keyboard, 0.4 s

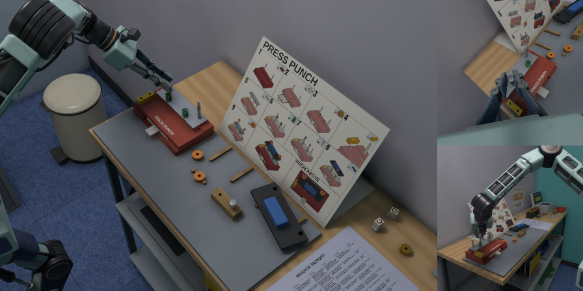R -151 977 1060, 70 72 -2, -3 0 -100, 17. Base. Camera 1117, 0 76 64, 100 0 0

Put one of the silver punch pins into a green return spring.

> f13 x5
